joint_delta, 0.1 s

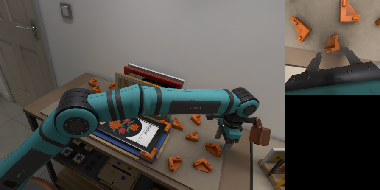R joints 55 37 56 0 86 13, 608 -778 64, 0 0 -100, 93 37 0, 73. Camera -10 -648 645, 76 31 -57, 42 -90 8

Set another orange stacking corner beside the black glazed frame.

R500500523500478500500
